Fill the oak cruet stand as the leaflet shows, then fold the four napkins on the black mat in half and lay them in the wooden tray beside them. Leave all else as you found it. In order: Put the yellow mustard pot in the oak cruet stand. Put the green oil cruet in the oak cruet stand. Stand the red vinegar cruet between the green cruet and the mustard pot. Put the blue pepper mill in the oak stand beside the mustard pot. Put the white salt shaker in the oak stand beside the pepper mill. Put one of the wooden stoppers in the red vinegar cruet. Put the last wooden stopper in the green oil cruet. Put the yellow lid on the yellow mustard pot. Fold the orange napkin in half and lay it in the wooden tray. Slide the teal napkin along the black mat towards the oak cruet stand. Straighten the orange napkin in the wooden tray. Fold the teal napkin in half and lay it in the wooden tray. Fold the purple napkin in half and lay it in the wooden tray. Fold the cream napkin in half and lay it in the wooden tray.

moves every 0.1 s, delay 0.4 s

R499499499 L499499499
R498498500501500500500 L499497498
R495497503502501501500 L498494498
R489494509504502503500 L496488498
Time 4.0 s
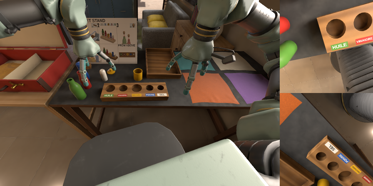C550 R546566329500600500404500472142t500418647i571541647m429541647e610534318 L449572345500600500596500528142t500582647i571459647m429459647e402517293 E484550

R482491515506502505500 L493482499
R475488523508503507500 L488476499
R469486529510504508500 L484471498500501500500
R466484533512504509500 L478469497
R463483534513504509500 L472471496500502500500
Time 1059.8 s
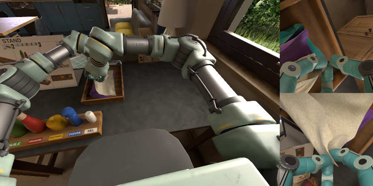C548 R443581351455582536488534407000t500499639i510508648m493506647e539541335 L432595406505581558476445580005t500515647i508497646m492497646e402553306 E490548

R492507497501498499500 L493506498
R492507497501498499500 L493506498
R492508497501498499500 L493506498
R493508498501498498500 L493506498
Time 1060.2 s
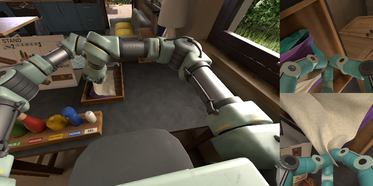C548 R440584350456582536490535407000t500499639i510508648m493506647e536542335 L429598405505581558476445580005t500515647i508497646m492497646e400555305 E490548

R493508498 L494506498
R494507498501499498500 L495505498
R495507498500499498500 L497503498
R496507498500499498500 L498502498
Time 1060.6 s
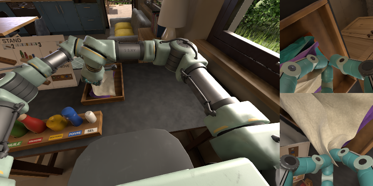C548 R437586350456583536493536407000t500499639i510508648m493506647e533544334 L427600405505581558476445580005t500515647i508497646m492497646e399556304 E490548

R497507498500498498500
R498507499500499498500 L500500499
R498507499500499498500 L500500499
R498507499500499498500
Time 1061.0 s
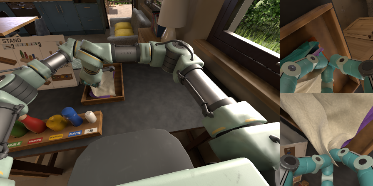C548 R435589349458583535495537407000t500499639i510508648m493506647e530544334 L425602405505581558476445580005t500515647i508497646m492497646e398558304 E490548

R498506499500499498500 L501500498
R499505499500499498500
R499503499
R500502499 L501499499
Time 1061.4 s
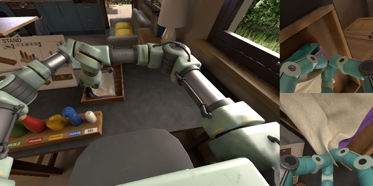C548 R434592349459584535497537407000t500499639i510508648m493506647e528545333 L425603405505581558476445580005t500515647i508497646m492497646e398558304 E490548

hold
hold
hold
hold
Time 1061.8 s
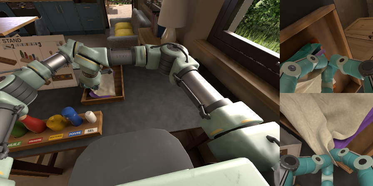C548 R433594349461585534499537407000t500499639i510508648m493506647e527546333 L425603405505581558476445580005t500515647i508497646m492497646e398558303 E490548

hold
R502498499
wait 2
R502498499501500499500
R503499499
R503500500500500499500
R504501500500501498500
R505503500
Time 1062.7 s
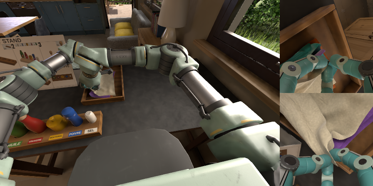C548 R434594349461585534499537407000t500499639i510508648m493506647e527546333 L425603405505581558476445580005t500515647i508497646m492497646e398558303 E490548

R506503500500502497500
R506504500499502497500
R507504501499502497500
R507504500499501497500
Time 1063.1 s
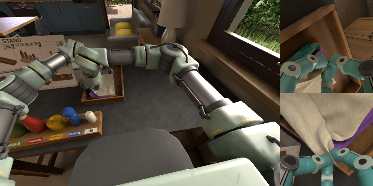C548 R434595350463586535499537407000t500500639i510508648m493506646e527546333 L425603405505581558476445580005t500515647i508497646m492497646e398558304 E490548

R507504500500501497500
R507504500500502496500
R507504500500502496500
R507504500500502496500
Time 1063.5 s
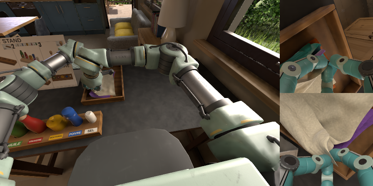C548 R436597350466587535498536407000t500500639i510508648m493506646e527545333 L425603405505581558476445580005t500515647i508497646m492497646e398558304 E490548

R507504501500502497500
R507504501499502497500
R507504501499502497500
R508503501499502497500 L501498498
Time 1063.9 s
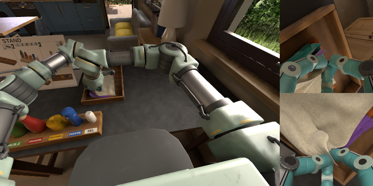C548 R438598350471589535498536407000t500500639i510508648m493506646e526545333 L425603405505581558476445580005t500515647i508497646m492497646e398558303 E490548

R508503500500503497500
R509503500500503497500
R509503500500503497500
R509503501500503497500
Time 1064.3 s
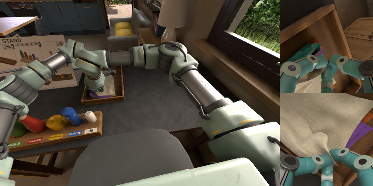C548 R440600351474590535497535407000t500500639i510508648m493506646e526545333 L425603405505581558476445580005t500515647i508497646m492497646e398558303 E490548

R509502501499503497500
R508502501499503497500 L501498498
R508502501500503497500
R508503501500503497500
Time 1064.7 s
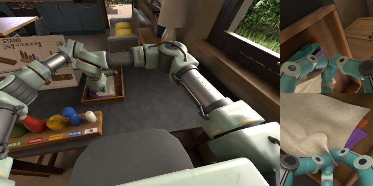C548 R443602351479591536495536407000t500500639i510508648m493506646e526544333 L425603405505581558476445580005t500515647i508497646m492497646e398558303 E490548

R509503501500503497500 L502498498
R509503501500503497500
R509502501500503497500 L502498498
R508501501500503498500
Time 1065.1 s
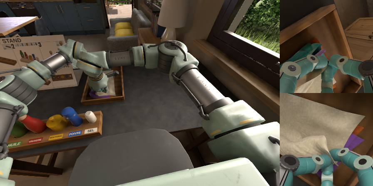C548 R445603352483592536493535407000t500500639i510508648m493506646e526543332 L424603404505581558476445580005t500515647i508497646m492497646e398558303 E490548

R508501501500504498500 L502498498
R508501501501504498500 L502497498
R509501501501504498500
R508501501501503499500 L502497498
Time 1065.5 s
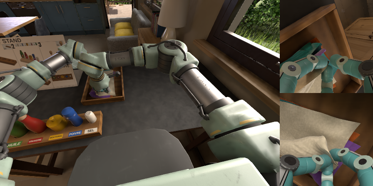C548 R448604353487592536491535407000t500500639i510508648m493506646e526543332 L425603404505581558476445580005t500515647i508497646m492497646e398558303 E490548

R508501501501504499500 L502497498
R508501501501504499500 L502497498
R508500501501504499500 L502497498
R508500501501503499500 L503497498
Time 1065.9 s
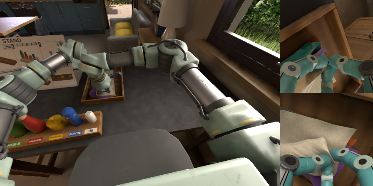C548 R450605353491592537488536408000t500500639i510508648m493506646e526543332 L425603404505581558476445580005t500515647i508497646m492497646e398558303 E490548

R508500501500503499500 L504496498
R507500501500503500500 L505495498
R506499501501503500500 L506494498
R505499500 L507492498
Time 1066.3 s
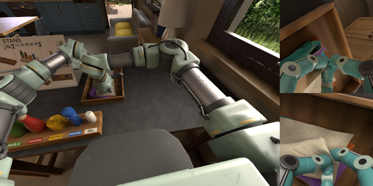C548 R453606354493592539484537409000t500500639i510508648m493506646e527542333 L425602404505581558476445580005t500515647i508497646m492497646e398558303 E490548

R504498500501502501500 L508491498
L509490498
R503498499501502502500 L509490498
R503498499 L509490499
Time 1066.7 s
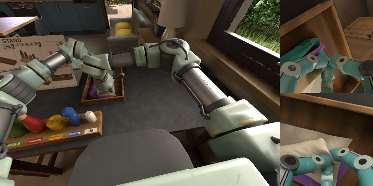C548 R454606355495592539482538409000t500500638i510508648m493506646e527542333 L427601404505581558476445580005t500515647i508497646m492497646e398557303 E490548

R503498499501502501500 L509490499
R503497500501502501500 L509490499
L509490499
R503497500501502502500 L509490498
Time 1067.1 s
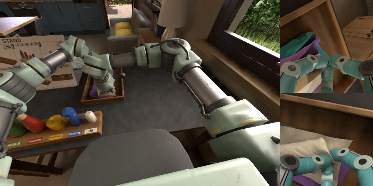C548 R455606355494591540480538410000t500500638i510508648m493506646e528542333 L429598403505581558476445580005t500515647i508497646m492497646e399555304 E490548

L509490498
R503498499 L509490498
R503498499500501501500 L509490499
R503498499500502502500 L509490499
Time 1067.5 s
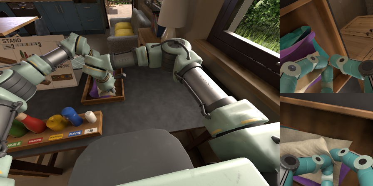C548 R455605355494591541477539411000t500500638i510508648m493506646e529542333 L432596404505581558476445580005t500515647i508497646m492497646e400554305 E490548

R503498500 L509490499
R503498500501502502500 L509490498
R503497500 L509491498
R503497500501501502500 L508491498
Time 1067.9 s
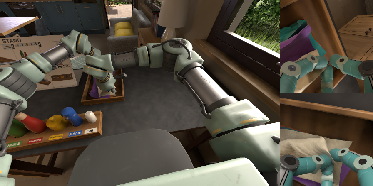C548 R456605355493591542475539411000t500500639i510508648m493506646e530542334 L434593403505581558476445580005t500515647i508497646m492497646e401552305 E490548

R503497499500501502500 L508491498
R502498499500502502500 L508490499
R502498499 L508490499
R502498500500502501500 L508490499
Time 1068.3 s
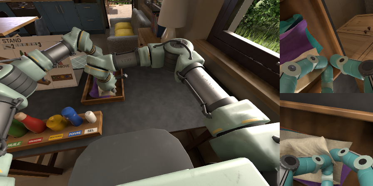C548 R457605355492590542473539412000t500500639i510508648m493506646e531543334 L437591403505581558475445580005t500515647i508497646m492497646e402550306 E490548

R503497500500501502500 L508491498
R503497499500501502500 L508491498
R503497499500502502500 L508491498
L508491498
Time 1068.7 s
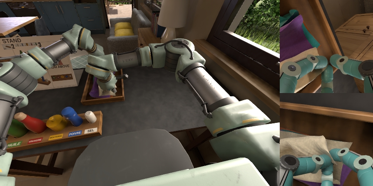C548 R457604355491590542471538412000t500500639i510508648m493506646e532543334 L439588403505581558476445580005t500515647i508497646m492497646e403549307 E490548

R503498500500502501500 L508491498
R503498500500501501500 L507492499
R502498500500501501500 L506493499
R502498499 L505494499
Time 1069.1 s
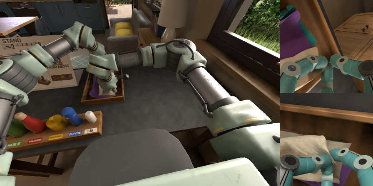C548 R457604356490590542469538413000t500500639i510508648m493506646e533543334 L441586403505581558476445580005t500515647i508497646m492497646e404547307 E490548

hold
R501498499501500501500
hold
R501499499
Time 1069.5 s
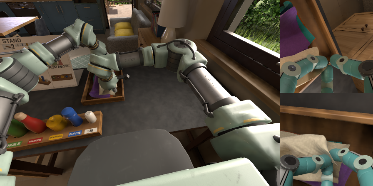C548 R458604356490590542467537413000t500500639i510508648m493506646e534543334 L443584403505581558476445580005t500515647i508497646m492497646e406546308 E490548

R501499499
hold
hold
hold
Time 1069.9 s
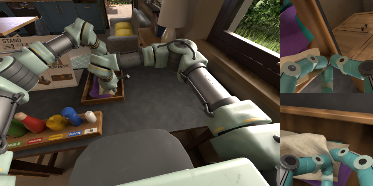C548 R458604356489590543467538413000t500500639i510508648m493506646e534543335 L443583403505581558476445580005t500515647i508497646m492497646e406545308 E490548

hold
hold
hold
L501498499
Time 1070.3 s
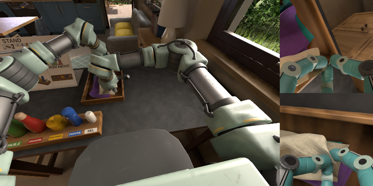C548 R458604356489590543467538414000t500500639i510508648m493506646e534543335 L443583403505581558476445580005t500515647i508497646m492497646e406545308 E490548

L501498500
R501498499 L501498501
L500498503
R502498499 L500498504
L500498504
R502498499 L500499504
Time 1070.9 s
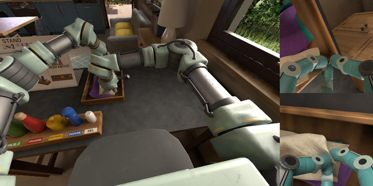C548 R458604356489590543467538414000t500500639i510508648m493506646e534543335 L443583403505581558476445580005t500515647i508497646m492497646e406545308 E490548

L500499504
R502498498 L499500503
L500501503
R501498498 L499502502
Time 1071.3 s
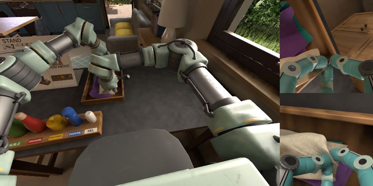C548 R458604356489590543467538414000t500500639i510508648m493506646e534543335 L443583405505581558476445580005t500515647i508497646m492497646e408545309 E490548

L499503501
L498504500
L498505499
R500499498 L498505499
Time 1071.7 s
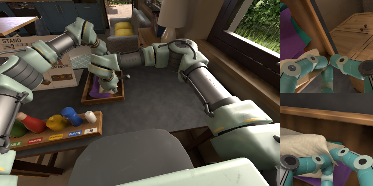C548 R458603356489590543467538414000t500500639i510508648m493506646e535543335 L442584406505581558475445580005t500515647i508497646m492497646e409546309 E490548

L498505499
L498505499
L497505499
R500499498 L497505499
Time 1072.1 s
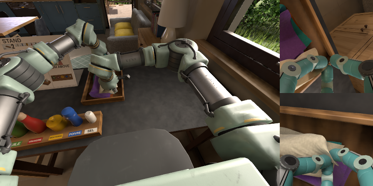C548 R458603355489590543467538414000t500500639i510508648m493506646e534543335 L442585407505581558476445580005t500515647i508497646m492497646e409547309 E490548

L496505499
R500500498500500499500 L496505499
R500500498 L495505498
L495505498
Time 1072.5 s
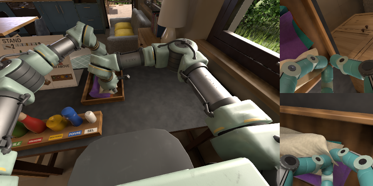C548 R458603355489590543467538414000t500500639i510508648m493506646e534543335 L441588407505581558476445580005t500515647i508497646m492497646e408548309 E490548

R499499498 L494505498
L494505498
R499500499500500499500 L495505498
R500500499 L495505498
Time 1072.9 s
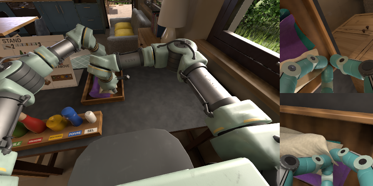C548 R458604355490590543467538414000t500500639i510508648m493506646e533543334 L439590407505581558476445580005t500515647i508497646m492497646e407550309 E490548

R500500499 L495505498
R500499498 L495505498
R499499498500500499500 L495505498
R499500498 L494505498
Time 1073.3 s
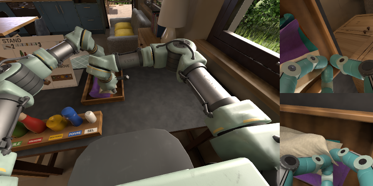C548 R457604355491590543467538413000t500500639i510508648m493506646e532543334 L437592407505581558476445580005t500515647i508497646m492497646e406551308 E490548

L494505498
L494505498
R500500498501500499500 L495505498
L495504498
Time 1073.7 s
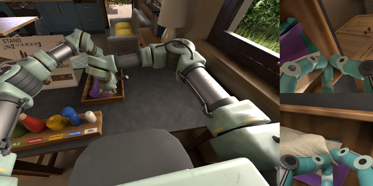C548 R457604354492590543468538413000t500500638i510508648m493506646e532543334 L435594407505581558476445580005t500515647i508497646m492497646e404552307 E490548

R499499499 L495504498
R499499499 L494504498
R499500499 L494504498
L494504498
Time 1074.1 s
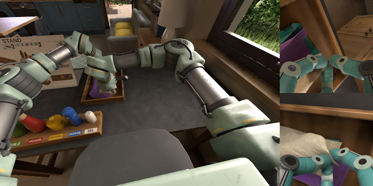C548 R457605354492590543468539414000t500500638i510508648m493506646e531543334 L433596407505581558475445580005t500515647i508497646m492497646e403554307 E490548

R500500499 L494504498
L495504498
R499499499 L495504498
R499500499500500499500 L495503498
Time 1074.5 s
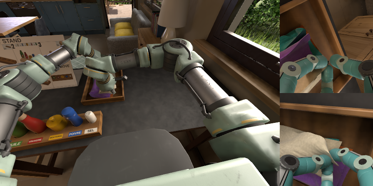C548 R456605354493590544468539414000t500500638i510508648m493506646e530543334 L431598406505581558476445580005t500515647i508497646m492497646e402555306 E490548

L494503498
R500500499 L494504498
R500499499 L494504498
R500499499 L495504498
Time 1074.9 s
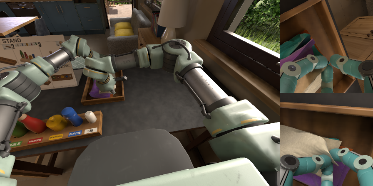C548 R456605354493590544468539414000t500500638i510508648m493506646e529543333 L429600406505581558476445580005t500515647i508497646m492497646e401556305 E490548

R499499499 L495504498
R499500499 L495504498
L495503498
L496502498
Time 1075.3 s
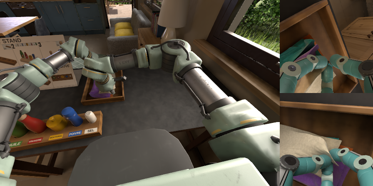C548 R455606354494590544469540414000t500500638i510508648m493506646e529543333 L426602406505581558476445580005t500515647i508497646m492497646e400557305 E490548

hold
R501499499 L499500499
hold
hold
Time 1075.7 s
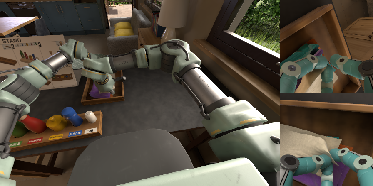C548 R455606354494590544469540414000t500500638i510508648m493506646e528543333 L424603406505581558476445580005t500515647i508497646m492497646e399558304 E490548

hold
hold
hold
hold
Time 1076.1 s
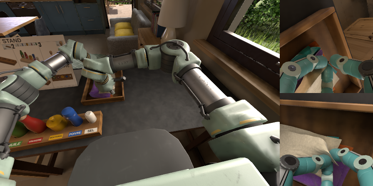C548 R455606354494590544469540414000t500500639i510507648m493506646e528544333 L424604406505581558476445580005t500515647i508497646m492497646e399558304 E490548

hold
R501498499500500499500
R501498499500499499500
R501499499500497498500
R502499499499496497500 L500499498
R502500500499494496500
R502500500498492496500
R502500500498491495500
R502500500498490495500 L500499498
